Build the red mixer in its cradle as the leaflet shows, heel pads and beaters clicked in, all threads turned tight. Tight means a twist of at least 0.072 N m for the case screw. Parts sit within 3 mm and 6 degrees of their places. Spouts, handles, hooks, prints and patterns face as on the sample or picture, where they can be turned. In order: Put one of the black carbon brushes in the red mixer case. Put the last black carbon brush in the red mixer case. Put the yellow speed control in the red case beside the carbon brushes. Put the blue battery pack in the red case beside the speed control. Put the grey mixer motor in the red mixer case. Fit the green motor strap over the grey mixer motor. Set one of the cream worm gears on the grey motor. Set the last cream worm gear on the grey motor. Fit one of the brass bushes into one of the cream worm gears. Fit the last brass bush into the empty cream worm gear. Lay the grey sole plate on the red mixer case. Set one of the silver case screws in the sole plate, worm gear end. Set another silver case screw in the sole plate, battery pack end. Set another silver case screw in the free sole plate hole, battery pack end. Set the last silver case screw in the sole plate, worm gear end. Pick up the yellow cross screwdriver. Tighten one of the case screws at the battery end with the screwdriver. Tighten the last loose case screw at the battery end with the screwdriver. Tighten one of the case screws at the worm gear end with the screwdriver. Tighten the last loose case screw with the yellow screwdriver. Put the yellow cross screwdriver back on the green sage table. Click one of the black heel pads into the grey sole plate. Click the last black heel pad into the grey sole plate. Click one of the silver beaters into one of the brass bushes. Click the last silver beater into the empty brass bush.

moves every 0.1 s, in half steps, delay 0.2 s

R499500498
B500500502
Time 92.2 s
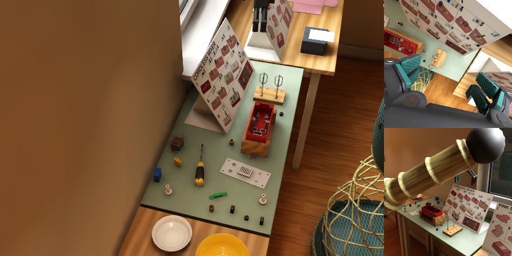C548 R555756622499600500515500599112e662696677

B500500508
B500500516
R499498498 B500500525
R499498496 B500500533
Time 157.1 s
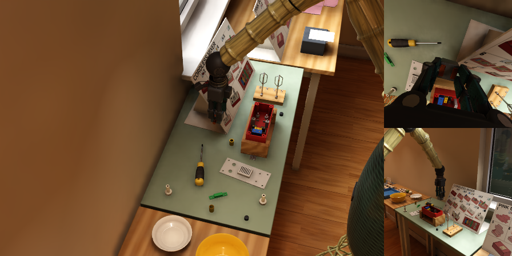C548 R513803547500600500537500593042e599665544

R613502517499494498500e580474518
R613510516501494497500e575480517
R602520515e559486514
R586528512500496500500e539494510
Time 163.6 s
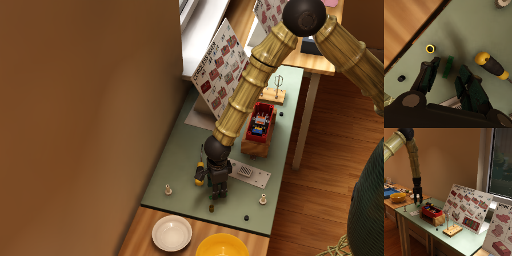C548 R507833479500600500477500597046e567676512

R510522505e489510499
R509530503e487516498
R505528503500502500500
R503524501
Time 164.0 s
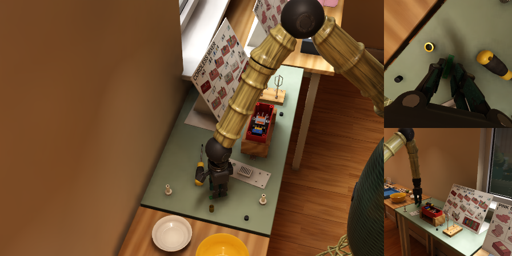C548 R509836480500600501477500597025e565677511

R499516498
hold
R500502500
R500498500500500500483
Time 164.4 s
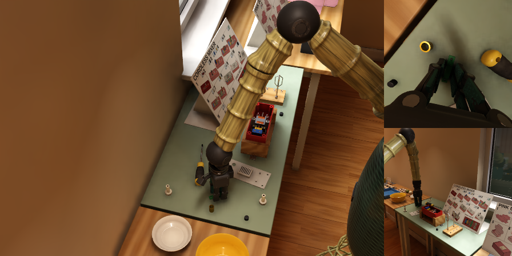C548 R509841480500600501478500597025e563680510

hold
R500500500
hold
R500496500
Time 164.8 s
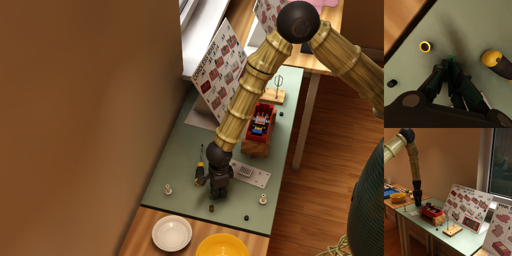C548 R509841480500600500478500597011e563680510

R503478501
R504456505500502500496
R512436517500506500500
R521424531500512500500
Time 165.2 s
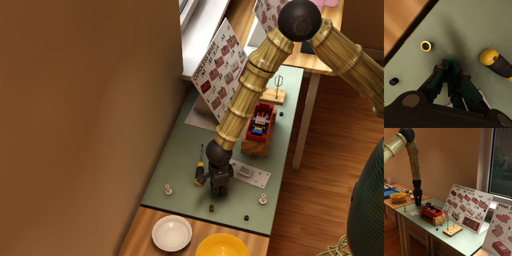C548 R509838480500600501478500597011e564679510

R534424552500516500500
R546432569500518500500e577450555
R550444580500518500500e578458563
R554456587499518498500e575464555
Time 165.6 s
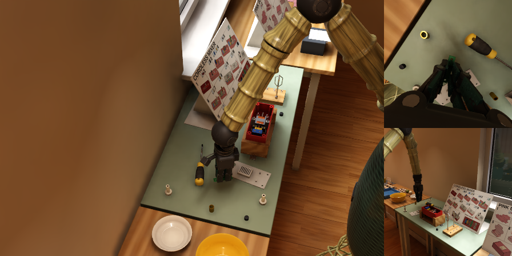C548 R515822489500600501487499599011e576668516

R555466589499518498500e573470550
R557470591499518498500e573474548
R559476594502520499500e569478545
R559484594502520499500
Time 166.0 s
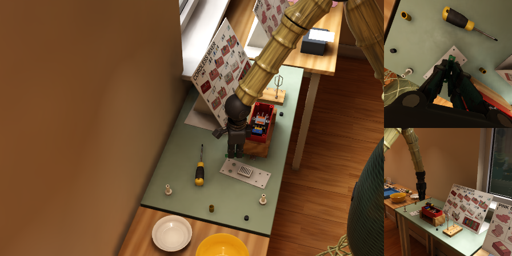C548 R526813507500600500500500600011e593660528

R559488594502518499500
R559492594501518497500
R559496596501518497500
R559502594502518499500e557500540
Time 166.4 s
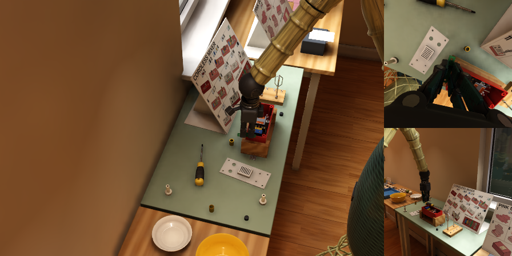C548 R540809530500600500516500599011e611655541

R554510587502518499500
R548516577502516499500
R531524551
R514528525
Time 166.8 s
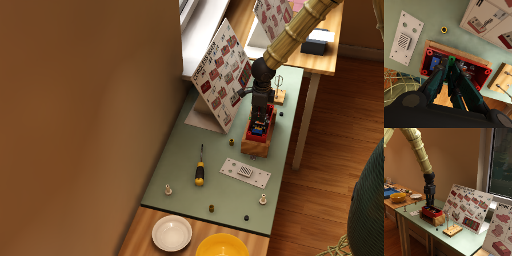C548 R551811547500600500527501596011e621656548

R503520509
hold
R500500500
hold
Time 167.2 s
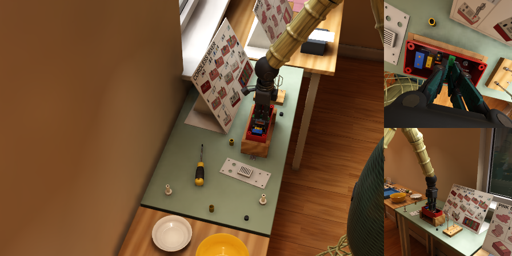C548 R553815552500600500530500596011e621658551

R499500498500502500500
R499504498
R499508498500502500500
R500510500
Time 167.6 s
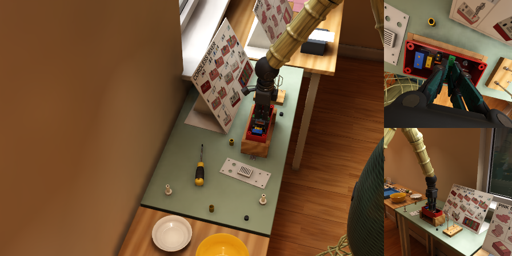C548 R554815552500600500530500595011e620658550

R500512500
R500512500
R500518500
R499520498
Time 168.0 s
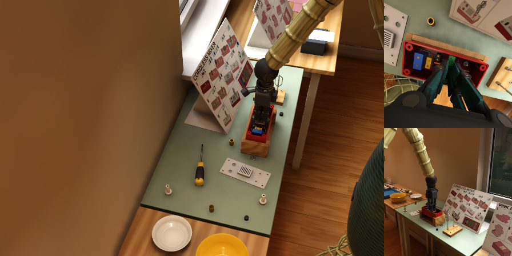C548 R553817552501600500531500595012e619658551

R500512500
R500500500
hold
hold
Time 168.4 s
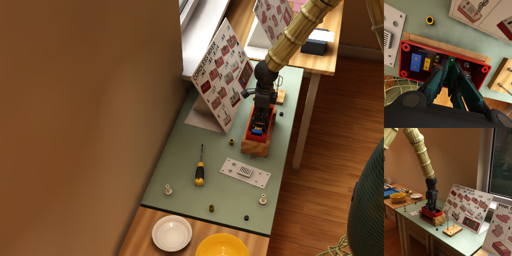C548 R554819552500600500531500595012e617659551

hold
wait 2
R500500500500500500510
R500500500500500500504
hold
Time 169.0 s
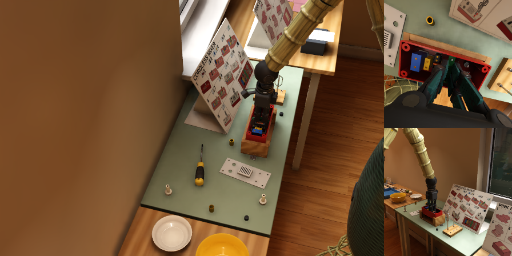C548 R554819552500600500531500595012e617659551

R499498498
R499494498
R499478498
R499464492
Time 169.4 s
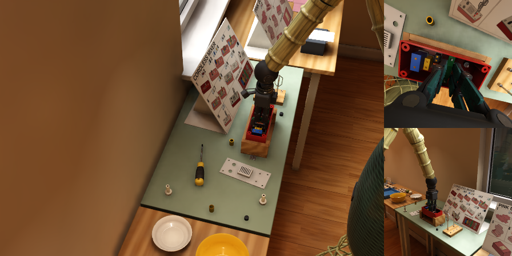C548 R554819552500600500531500595016e617659551

R497460465
R492466437500502500529
R487478416
R487488403500504500500e472478442
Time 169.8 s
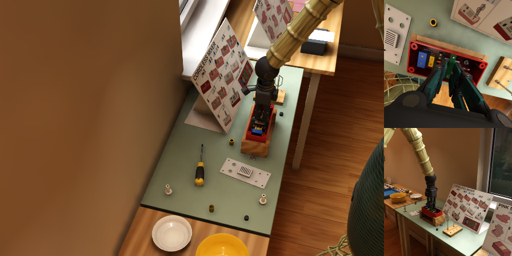C548 R553812548500600500531500595016e620654545

R486494399e465480440
R487498397498504501500e462484437
R486502395e459486433
R486504395500504500500e459490433
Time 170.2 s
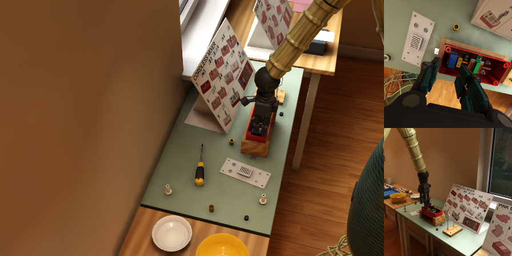C548 R551809530500600501533499594045e615650534

R485506397e457494434
R485510397498502501500e457498432
R485514397498504501500
R485520397498504501500
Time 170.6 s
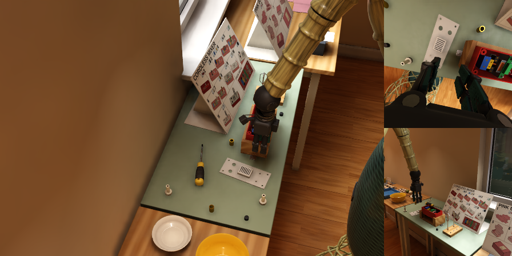C548 R548810508500600501535499593045e606648518

R486526399498504501500
R488532405
R488538420498502501500
R490542438498502501500
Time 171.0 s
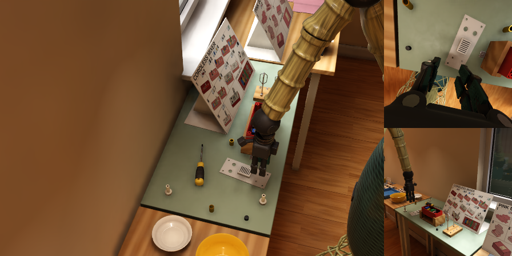C548 R546814487500600501538499592045e595648500

R494540462
R498534482
R498518494
hold
